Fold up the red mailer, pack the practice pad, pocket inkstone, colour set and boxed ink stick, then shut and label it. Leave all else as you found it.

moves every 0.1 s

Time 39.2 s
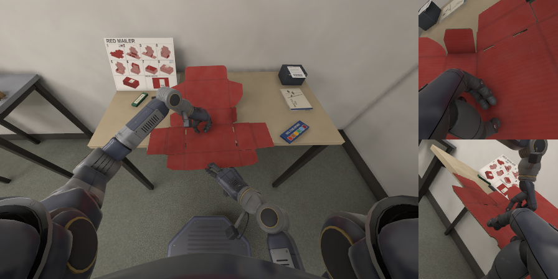C555 R506636297470588537445452569096t515488623i523602625m506606625r490540566l479539559e543602186 L490632357496600498409496459019t515471624i523437625m506436625r490460566l479461559e416599296 E500555

R500538494509499506500e552500499 L499510499
R500538501506500505500e541509510 L499510499
R499533504505500504500e521511511 Li501497501
R499519502e506506506 Li501496501m500498501
Li501495502
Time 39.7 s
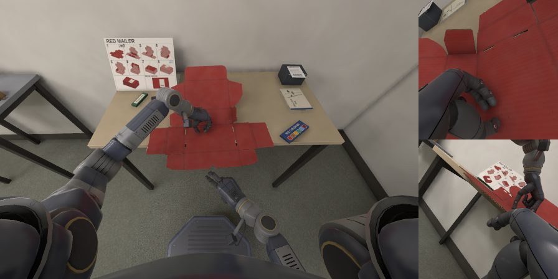C555 R505652297464582545448442563096t515488623i523603625m506606625r490540566l479539559e561604189 L490632357497600499409497459017t515470624i523439624m506437624r490460566l479461559e416599296 E500555

Lt500500501i501494502m500497502
hold
Li501493503m500496502
Li501493502
R500499501 Lt501501500i501492502
hold
Li501491503m500496502
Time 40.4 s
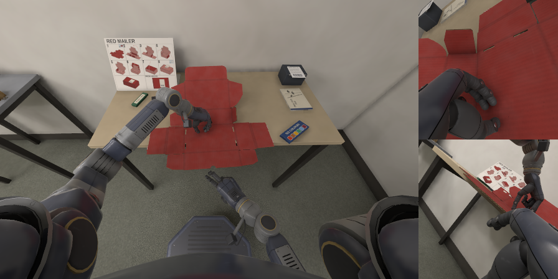C555 R505651297464582545448442563096t515488623i523603625m506606625r490540566l479539559e561604189 L490632357497600499409497459018t515470625i523438625m506436625r490460566l479461559e416599296 E500555

Lt500501500
hold
Li501490502
hold
Li502489502
Li502489502
Lm501497501
hold
Li502489502
hold
Li501488502m500498501
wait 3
Lm500499501
hold
hold
Li502488502m500500501
hold
hold
Li502487502
Lm500500501
hold
Lm500501501
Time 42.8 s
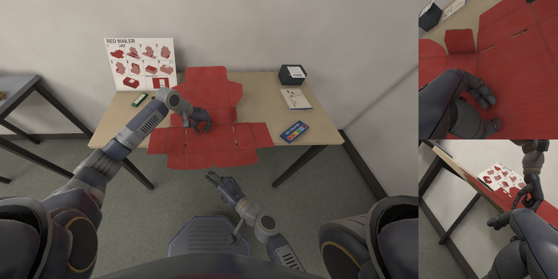C555 R505651297464582545448442563096t515488623i523604625m506606625r490540566l479539559e561604189 L490631357497600499409497459021t515471624i524435625m506435625r490460566l479461559e416599296 E500555

hold
hold
hold
hold
Li501488503m500501501
hold
hold
hold
hold
Lm500501500
hold
hold
Li502489502
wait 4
Li502489501
Lm500500499
hold
R500500503 Li501490502
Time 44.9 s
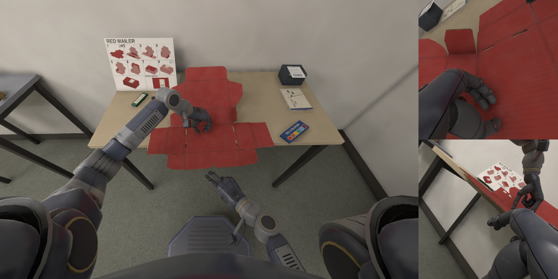C555 R505651297464582545448442563096t515488623i523604625m506606625r490540566l479539559e561604189 L490632357497600499409497459021t515471624i524435625m506436625r490460566l479461559e416599296 E500555

R499498513
R499495521499500499500
R499484516497500498500
R499471508496501497500 Li501491503
R499464506494501496500m500504499
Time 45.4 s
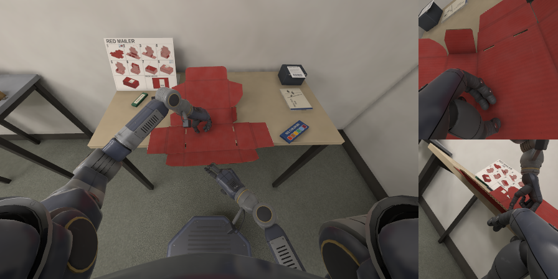C555 R505647303466584543447445565096t515488623i523604625m506603626r490540566l479539559e557609192 L490631357497600499409497459020t515471624i524435625m506436625r490460566l479461559e416599296 E500555

R498462509493501495500 Li502491503
R498464515493501495500m501506498
R497467522493501495500m501507497
R497471528492502494500m501508497
R498478533491503493500
